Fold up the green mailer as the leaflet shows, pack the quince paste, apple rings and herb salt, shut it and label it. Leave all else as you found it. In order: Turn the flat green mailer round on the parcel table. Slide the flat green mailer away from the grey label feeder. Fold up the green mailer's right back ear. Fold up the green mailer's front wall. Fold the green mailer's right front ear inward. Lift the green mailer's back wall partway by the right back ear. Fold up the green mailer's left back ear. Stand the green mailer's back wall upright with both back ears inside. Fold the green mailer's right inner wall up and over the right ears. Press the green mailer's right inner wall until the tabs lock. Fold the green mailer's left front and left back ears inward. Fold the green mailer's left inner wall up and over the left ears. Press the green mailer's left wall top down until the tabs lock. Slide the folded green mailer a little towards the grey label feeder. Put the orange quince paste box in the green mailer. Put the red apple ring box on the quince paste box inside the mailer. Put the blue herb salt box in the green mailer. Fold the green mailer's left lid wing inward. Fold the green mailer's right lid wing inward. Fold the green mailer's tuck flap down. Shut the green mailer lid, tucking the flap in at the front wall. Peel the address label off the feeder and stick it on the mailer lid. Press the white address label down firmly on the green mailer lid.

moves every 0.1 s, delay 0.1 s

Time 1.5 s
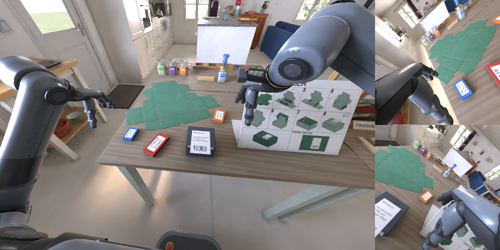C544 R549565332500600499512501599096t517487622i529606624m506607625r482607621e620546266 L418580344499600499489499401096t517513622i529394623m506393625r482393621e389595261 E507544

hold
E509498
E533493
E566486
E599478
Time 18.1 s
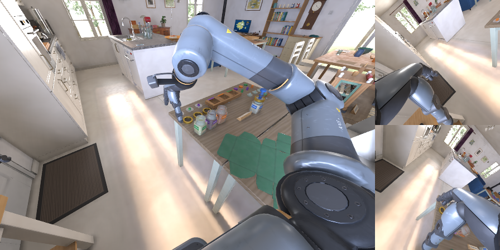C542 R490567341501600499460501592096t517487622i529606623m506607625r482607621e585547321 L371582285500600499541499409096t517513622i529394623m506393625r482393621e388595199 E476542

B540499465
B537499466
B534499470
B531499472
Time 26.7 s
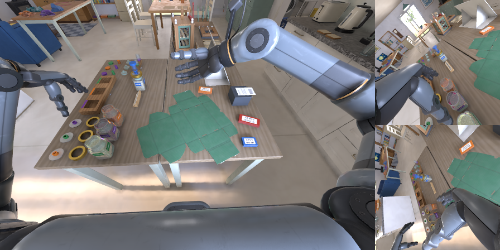C553 R494551345400503495499582557096t517487622i529606623m506607625r482607621e613553287 L401577331499600499504499400096t517513622i529394623m506393625r482393621e385591245 E498553

R510486544454528546500e499516498
R521494550452528547500e500515497
R530504554450528549500
R538511555449529552500
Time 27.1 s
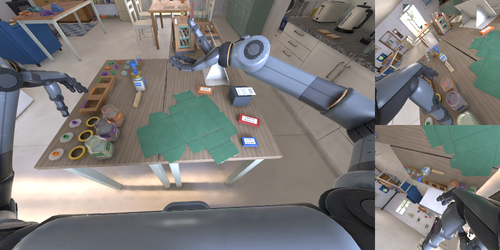C553 R502544370435454560442581499096t517487622i529606623m506607625r482607621e613561285 L401577331499600499504499400096t517513622i529394623m506393625r482393621e385591245 E498553

R543513554448528558500
R543514548450526562500
R537514539454523561500
R529516530457520557500e486525504
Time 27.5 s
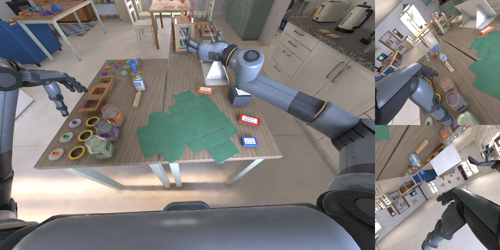C553 R522551392498489599400500498096t517487622i529606623m506607625r482607621e609571286 L401577331499600499504499400096t517513622i529394623m506393625r482393621e385591245 E498553

R522522522460517552500
R517531517461516549500
R511540511460515546500e482525503
R504545504460514542500e482524502
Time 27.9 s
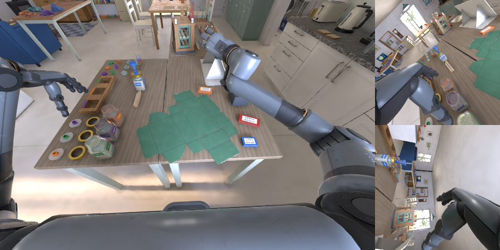C553 R530567400507552585428443540096t517487622i529606623m506607625r482607621e603581287 L401577331499600499504499400096t517513622i529394623m506393625r482393621e385591245 E498553

R497548497460512538500e483521502
R491547491461511534500e484518501
R486545485462510531500e484517500
R483539481465508527500e485515500
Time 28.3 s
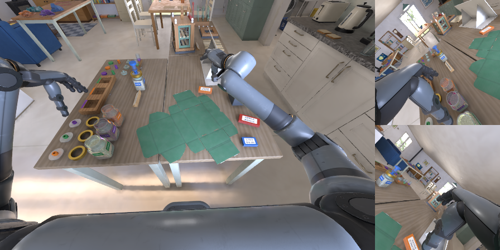C553 R526589395479588543469453583096t517487622i529606623m506607625r482607621e596590288 L401577331499600499504499400096t517513622i529394623m506393625r482393621e385591245 E498553

R482535479467507522500e486513500
R483530480469506519500
R485526484471505515500
R488522490475505511500
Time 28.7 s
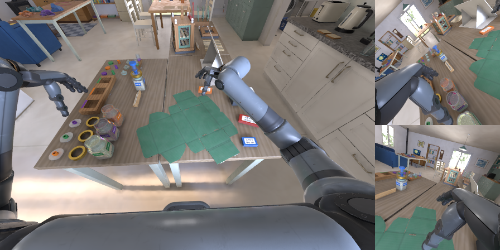C553 R519602386456590507486485598096t517487622i529606623m506607625r482607621e591594288 L401577331499600499504499400096t517513622i529394623m506393625r482393621e385591245 E498553

R494517498480505506500
R498512503487504502500
R501507504492503500500
R501504503496502500500
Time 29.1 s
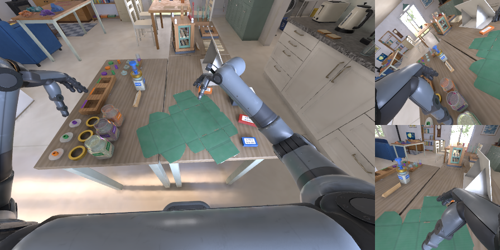C553 R516609385449585487492511599096t517487622i529606623m506607625r482607621e586594291 L401577331499600499504499400096t517513622i529394623m506393625r482393621e385591245 E498553

R501502501498501500500
hold
hold
R500505511t500501500i500499500m500499500r500499500 L524504504498504499500t500499500i500501500m500501500r500501500e493489500
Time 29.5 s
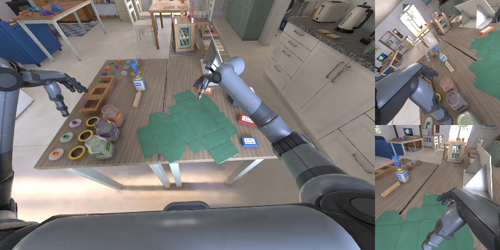C553 R516609385449584485494514599096t517487622i529606623m506607625r482607621e585593292 L401577331499600499504499400096t517513622i529394623m506393625r482393621e385591245 E498553

R499511522t500504501i500498501r500496500 L549509507497508498500t500496501i500502501r500502500e492485506
R499515526t500516504i499492503m500494501 L559511508496510497500t500499500m500502500
R499515526t500504501i500496501m500497500r500498500 L560510509496512497500t500499501i500501501m500502500r500502500
R499514526m500501500r500497500 L559510507496513496500m500502500
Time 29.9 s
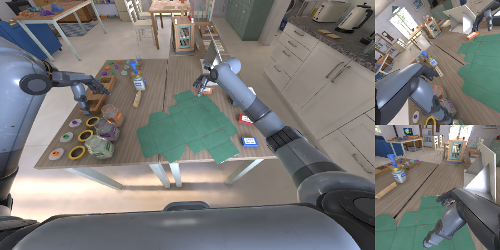C553 R516614394449584485493514599089t517496624i529601625m506604625r482603621e581591296 L421581334502600494492494400096t517510622i529396624m506395625r482395621e384587249 E498553

R499513525t500502500i500499500m500501500r500496500 L558510505495514496500t500498501i500502501m500502500r500502500
R498513524t500500499i500499500m500498500r500498500 L559511502495515495500
R498513525501500499500t500502500i500496500m500496500r500496500 L559514499495516495500i500501500m500502500r500502500
R499514525m500496500 L557518492494517495500t500497501i500502500
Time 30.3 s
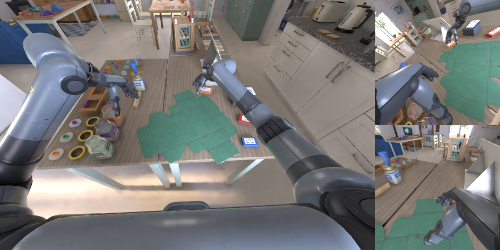C553 R515621407449585485493514599087t517496624i528598625m506602625r483599621e570584304 L449586335506599485468488406095t517509623i529398625m506397624r482397621e389587264 E498553

R499513523m500496500 L554521487494518495500t500498500m500502500r500502500
R499508514m500496500 L551523482494519494500t500496501i500502500e519516512
Rt500505501i500499500m500500499 L549526478493521494500t500499500i500501500m500502500r500502500e519518508
Rt499500500i500501500m500499500 L547528475493522494500e519517506
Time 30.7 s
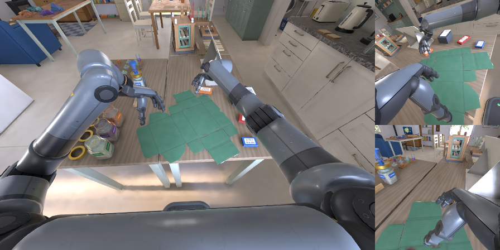C553 R515624413449585485494513599082t517498624i528596625m506598625r483597621e562578308 L472597328507596473442482421089t517505624i528401625m506399624r483399621e397592270 E498553

Rt500502500i500499500 L547529474493522494500t499500500i500501500m500502500r500502500
Rt500506500i500496500m500497500 L545530475492523494500t500497500i500502500
Rt500510501i500494501m500497500 L544530475492524493500t500498500i500501500m500502500r500502500
Rt500496500i500502500m500499500 L544530475492525493500t500496500i500502500
